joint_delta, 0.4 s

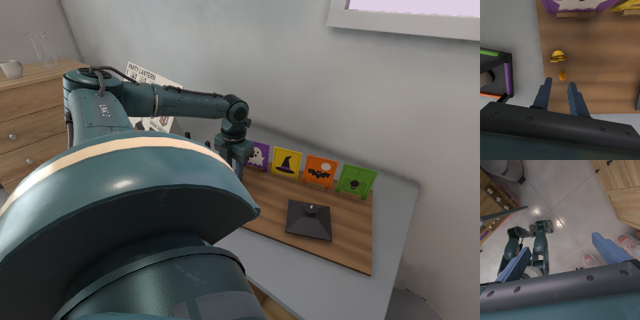R joints 169 83 -131 125 -59 115 -134, 270 -353 1143, 0 0 -100, 0 -100 0, 110. L joints 74 100 -93 96 91 -72 20, 295 580 868, -1 0 -100, 41 -91 -1, 29. Torso joints 387. Base. Head 64 37. Camera 68 78 1330, 35 72 -60, 90 -44 0

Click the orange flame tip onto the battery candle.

L479475477483498544507500 B500500500 E499500
